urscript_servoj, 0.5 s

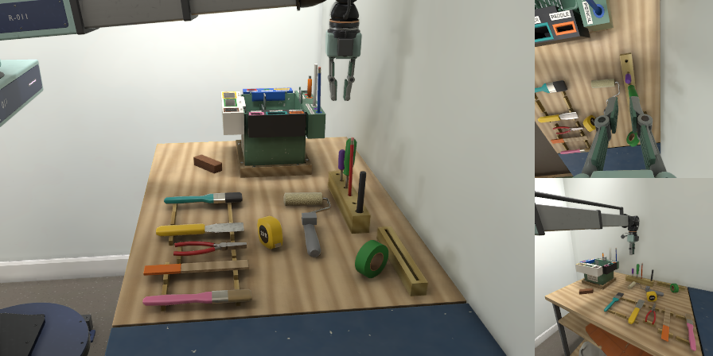R joints 10 95 215 207 0 -95 -94, 915 -156 255, 0 0 -100, 99 -10 0, 17. Torso joints 691. Base. Camera 644 -1292 560, 8 91 -41, 100 -9 0
servoj([0.1787, 1.6633, 0.215, 0.207, -0.0002, -1.6617, -1.6448])
rq_move(210)
set_torso([0.691])
set_base([0.000, 0.000, 0.0000])

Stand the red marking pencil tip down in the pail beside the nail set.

servoj([0.2670, 1.6095, 0.230, 0.222, -0.0111, -1.6108, -1.3204])
rq_move(191)
